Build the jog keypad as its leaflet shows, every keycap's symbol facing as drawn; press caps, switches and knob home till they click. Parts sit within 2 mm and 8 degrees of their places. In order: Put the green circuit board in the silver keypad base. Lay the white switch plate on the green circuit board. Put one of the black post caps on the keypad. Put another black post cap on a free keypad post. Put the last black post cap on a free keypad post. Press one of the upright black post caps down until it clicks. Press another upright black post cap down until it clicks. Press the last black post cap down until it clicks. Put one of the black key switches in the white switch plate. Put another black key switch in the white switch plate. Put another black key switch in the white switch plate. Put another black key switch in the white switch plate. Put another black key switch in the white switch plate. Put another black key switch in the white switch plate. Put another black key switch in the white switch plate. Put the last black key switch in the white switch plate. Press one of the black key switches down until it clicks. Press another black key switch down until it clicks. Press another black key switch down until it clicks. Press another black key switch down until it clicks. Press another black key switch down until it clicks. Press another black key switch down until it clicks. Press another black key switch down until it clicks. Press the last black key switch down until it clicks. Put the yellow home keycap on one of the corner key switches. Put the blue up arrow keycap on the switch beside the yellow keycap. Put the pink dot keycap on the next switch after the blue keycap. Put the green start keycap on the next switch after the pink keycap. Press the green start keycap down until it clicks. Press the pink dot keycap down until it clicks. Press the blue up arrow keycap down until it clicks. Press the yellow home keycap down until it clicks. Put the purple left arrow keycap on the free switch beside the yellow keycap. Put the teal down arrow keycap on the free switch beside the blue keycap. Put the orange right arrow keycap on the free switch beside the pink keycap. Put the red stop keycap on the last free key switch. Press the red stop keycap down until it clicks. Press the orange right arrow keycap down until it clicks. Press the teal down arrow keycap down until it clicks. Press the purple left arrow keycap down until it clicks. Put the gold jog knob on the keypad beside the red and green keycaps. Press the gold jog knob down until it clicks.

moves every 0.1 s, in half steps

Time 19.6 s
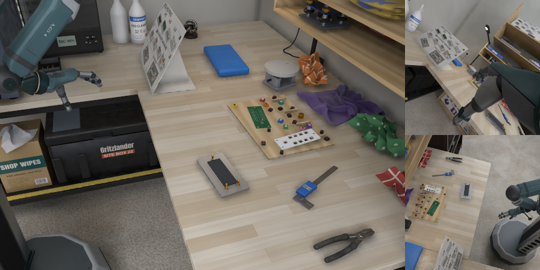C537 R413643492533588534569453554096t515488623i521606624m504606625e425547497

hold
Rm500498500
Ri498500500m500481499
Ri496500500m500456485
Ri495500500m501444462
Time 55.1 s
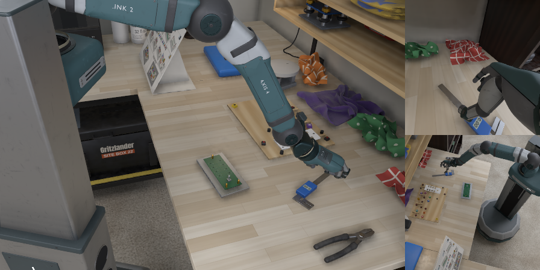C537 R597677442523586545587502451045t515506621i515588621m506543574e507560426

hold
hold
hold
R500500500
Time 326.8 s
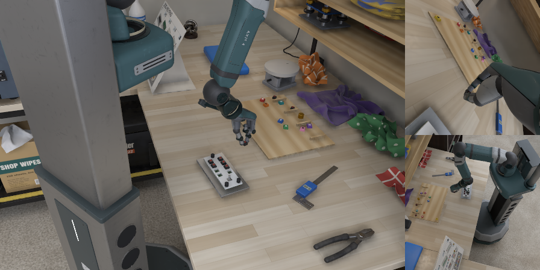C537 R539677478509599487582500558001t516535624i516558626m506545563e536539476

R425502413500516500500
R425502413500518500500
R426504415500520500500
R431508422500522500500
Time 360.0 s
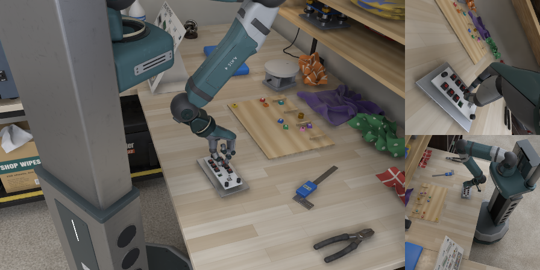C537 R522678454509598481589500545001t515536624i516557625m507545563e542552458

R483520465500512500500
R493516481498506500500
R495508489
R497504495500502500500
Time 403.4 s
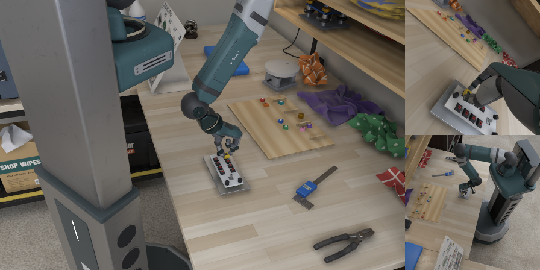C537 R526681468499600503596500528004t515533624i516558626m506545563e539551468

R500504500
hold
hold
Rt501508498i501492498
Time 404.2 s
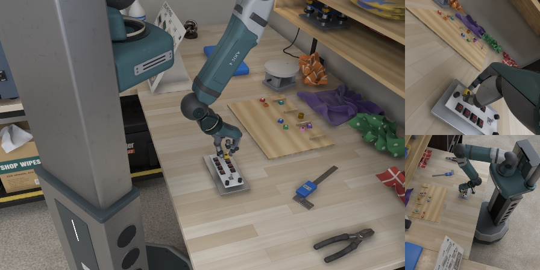C537 R526682468499600503596500528007t515531625i516560626m506545563e539551468

Rt500494500i499507500m500498503
Rt500497500i499505500m500499504
Rt500500499m500499508
R500496502t500502500i500500499
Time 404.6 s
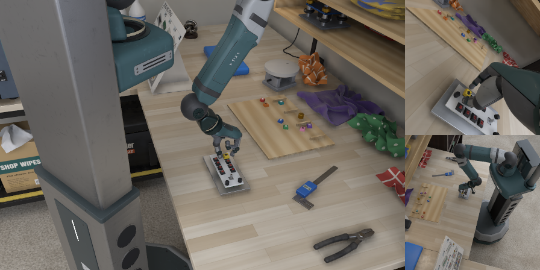C537 R526682468499600503596500528013t515527624i515567626m506544567e539552468

R503482503500498500500m500500504
R511470512498494499500m500500502
R538470538496486499500m500500502
R566478568493476498500m500500502
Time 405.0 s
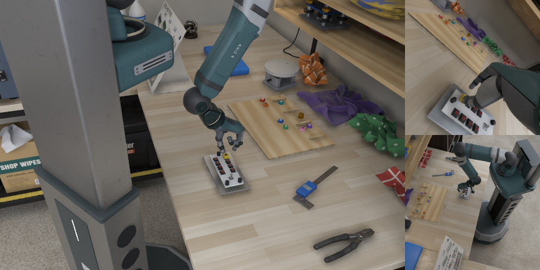C537 R529678471500600502595500532011t515528625i515566625m507543571e538545471

R588490590493470496500m500500502
R594498598490470494500m500500502
R597500602492472494500
R595500602492474494500
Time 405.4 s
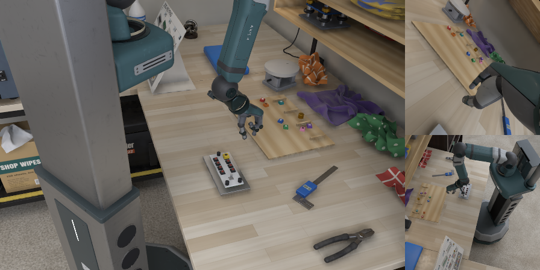C537 R548677490503600496586499551011t515528625i515566625m507543574e534537480

R593500601492474494500
R595500602490476494500
R595502602492478494500
R592506599492478494500
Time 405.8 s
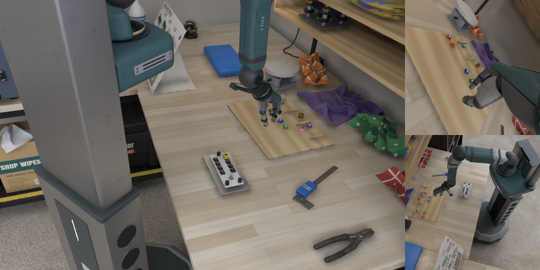C537 R565677508508599491577500564011t515528625i515566625m507543574e531538485

R579514586494482493500
R562520569495486495500
R534516539
R512506516
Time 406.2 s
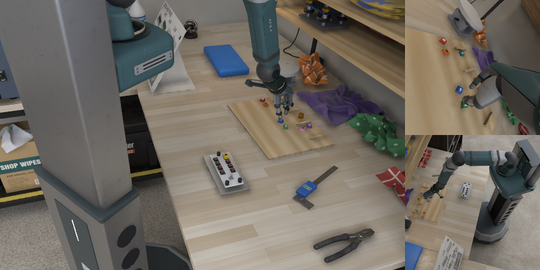C537 R581680524512598487569501573011t515528625i515566625m507543574e529546488

R500500502501500498500
hold
hold
R496516509500498500500t500495500i500504500
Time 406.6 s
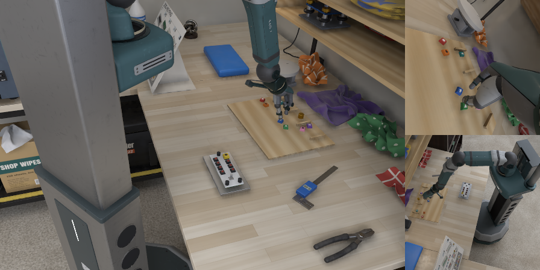C537 R581681524513598488568500573011t515528625i515566625m507543574e529547488

R494530518
R495534514500498500500
R498526507
R498516500
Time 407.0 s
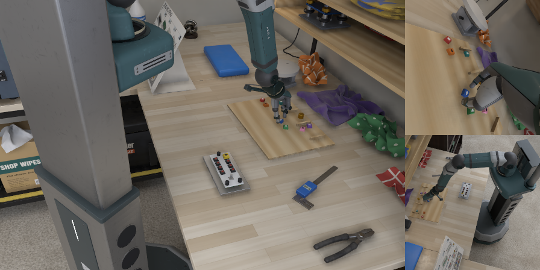C537 R581686527513598488567500574018t515524625i515570625m507543574e528553489

hold
hold
hold
Rt500507500i500496500
hold
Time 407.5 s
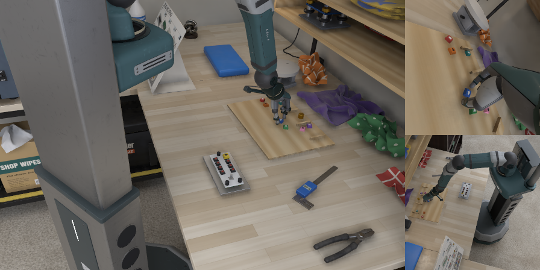C537 R581687527513598488567500574017t515524625i515569625m507543574e528554489

Ri500496500
Rt500505500i500496500
Rt500504500i500496500
Rt500505500i500496500
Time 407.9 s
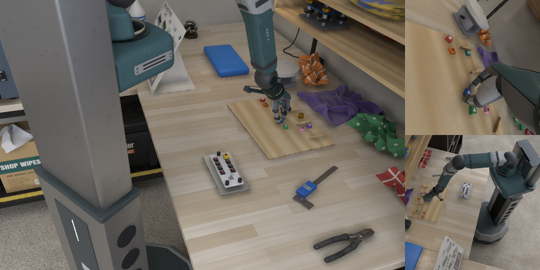C537 R581687527513598488567500574007t515532625i515564625m507543574e528554489

Rt500505500i500496500
Rt500505500i501496500
Rt500502499i500499499
Rt500504498i500496499m500500498
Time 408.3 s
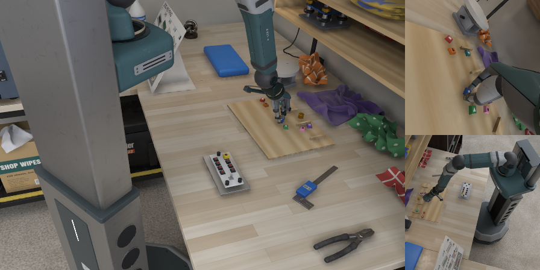C537 R581687527513598488567500574003t515535625i515562626m507543574e528554489

R502500500503506503500m500500497
R504500499508518508500t500505499i501495499
R503500497515528513500m500500497
R503500495518534516500m500500497
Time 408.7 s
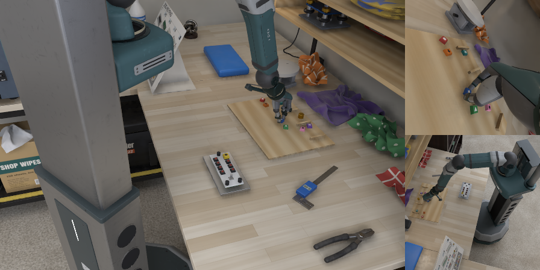C537 R581687527507600493575500566002t515535624i516562625m507543571e529554489

R503500495520536516500
R503502495520534514500
R501502496515524509500
R501500498507512504500
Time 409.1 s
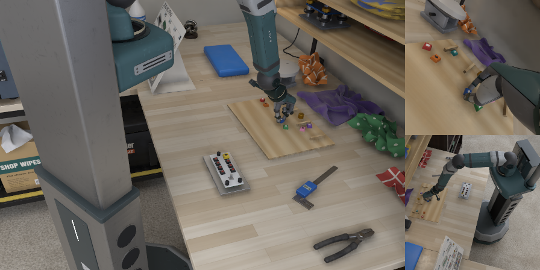C537 R581687526497600505588500548002t515535625i516562625m507543569e530554488

hold
hold
hold
Rt501502499i500498499
R500498500t500501500i500500501
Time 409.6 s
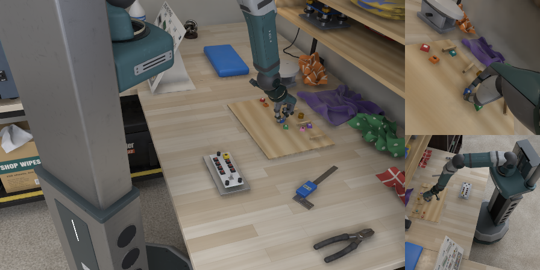C537 R581687526497600506589500546002t515535625i516562625m507543569e530554488

Rt500498500i500502500
R498498500500498500500t500496500i500504500
R499500502493488496500t500487499i500510499m500500501
R499502502488480493500t500489500m500500502
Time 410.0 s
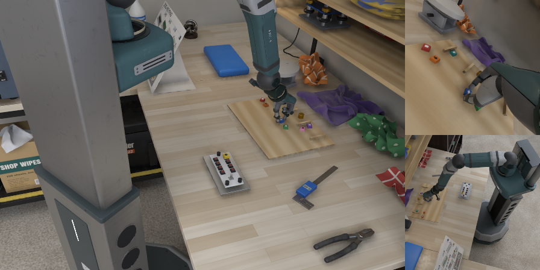C537 R581687526498600504587500549009t515531625i516566625m507543569e530554488

R500502502490484494500t500492500i499504500m500499503
R500500500495492497500m499500504
hold
hold
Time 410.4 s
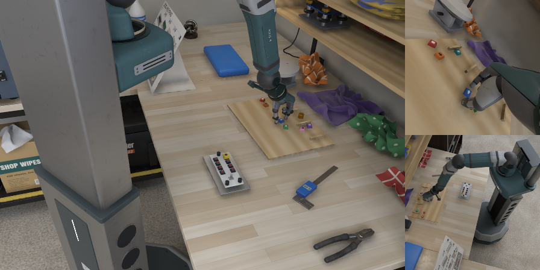C537 R581687526500600500583500556019t515523625i515571625m506543573e529554488

R500502500t500506500i500495500m500501502
R500504500
R500504500t500506500i500495500
Rt500505500i500495500
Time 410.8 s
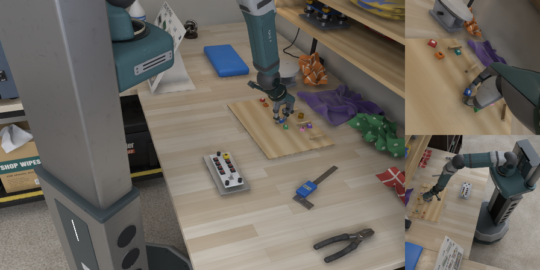C537 R581687526500600500583500556012t515528625i515567626m506544574e529554488

Rt500505500i500494500
Rt500505500
Rt500505500i501494500
Rt500505500i501493500
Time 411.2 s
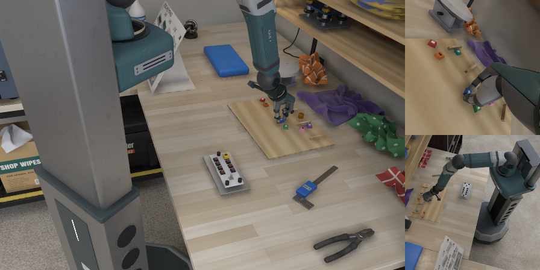C537 R581687527501600500583500556005t515533625i515562626m506544575e529554488

Rt500501499i500497499
Rt501505498i501494498m500500499
R498496500t501509497i502491496m500500497
R498486500t501511496i502489496
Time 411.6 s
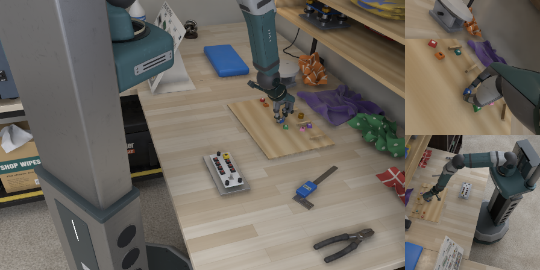C537 R581687527500600500583500556003t515534624i516560625m506544573e529554488

R497470497t501511497m500500497
R491460488500502500500m500500497
R471454466m500500497
R450460440500504500500m500500497
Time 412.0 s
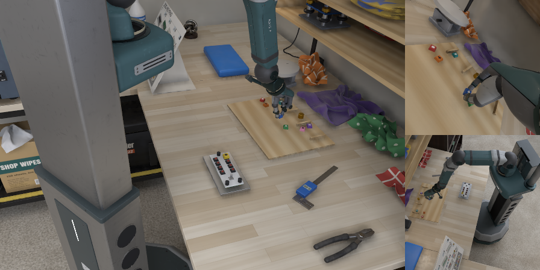C537 R577679522501600500584499555003t515534624i516560625m506544570e530545488

R436474423500506500500
R430488414500508502500m500500497
R427496413499508502500
R427498413499508502500
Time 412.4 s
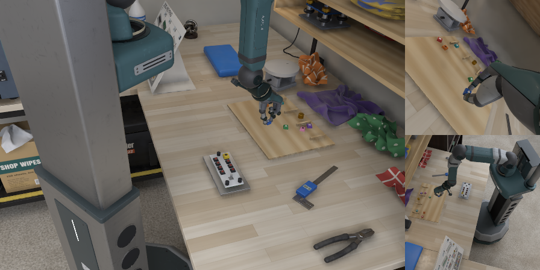C537 R562676505500600500586500550003t515534624i516560625m506544567e531536484

R427498413500510500500m500500497
R427498413500510500500
R427500411500512500500
R427500413499514502500i501491497m500501498
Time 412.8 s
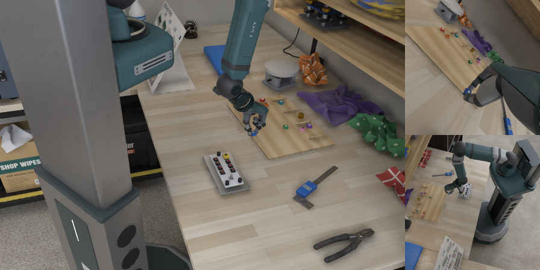C537 R547675487501600500590499543003t515534624i516560625m506544564e534535478

R429500412499514502500
R429500412498516500500
R429502412500518500500
R433506420500518500500
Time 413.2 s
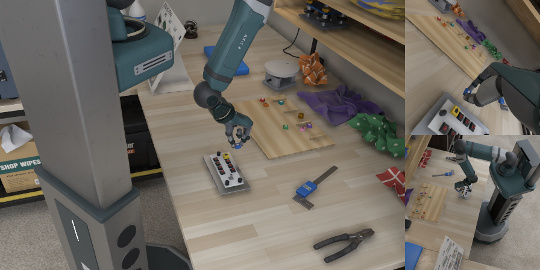C537 R532675470500600500595500532003t515534624i516560625m506545563e538540470

R450514440500514500500
R471520464498508500500
R487518481498504500500
R496512491
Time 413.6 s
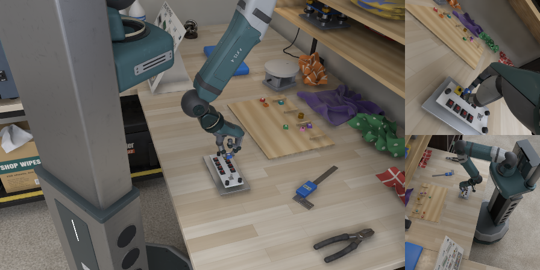C537 R527678464500600500596500527003t515534624i516560625m506545563e541548464

R499504494500502500500
R500500498
hold
hold
R502506500502502500500
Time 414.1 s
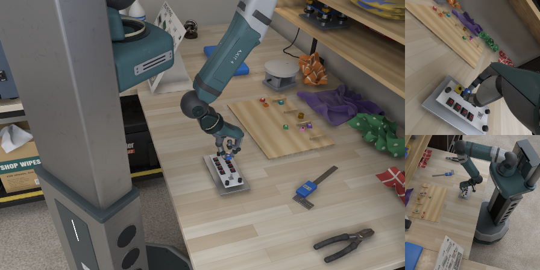C537 R526679463500600500597500526003t515534624i516560625m506545563e541548463

R502512500502504501500
R502512500502504501500
R502508500
R500508500
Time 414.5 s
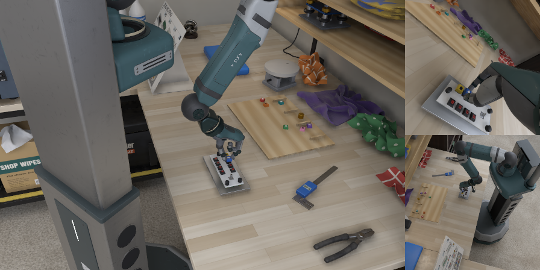C537 R527681463500600501597500524003t515534624i516560625m506545563e541550463

R500506500
R500504500
R500504500
hold
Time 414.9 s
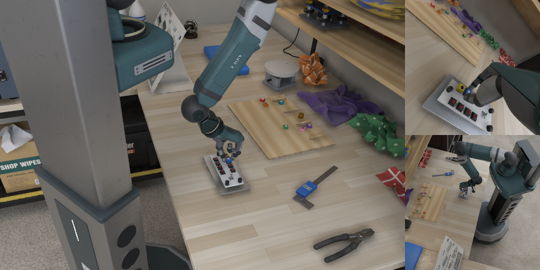C537 R527682463500600501597500524003t515534624i516560625m506545563e541551463

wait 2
Rt501506499i501495499
Rt501500500i500500501
Rt500498500i500502500
Rt500496500i500504500
Rt500496500i500504499
